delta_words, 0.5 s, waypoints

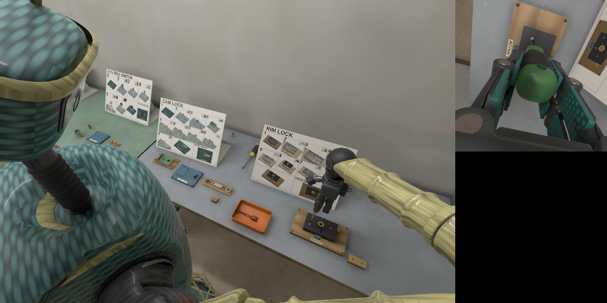R 334 764 475, 2 100 -1, 48 -1 88, 30. Base. Camera 976, -2 71 71, 100 3 0

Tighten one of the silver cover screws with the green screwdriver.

R up 1 away 14 ccw 59 close 8
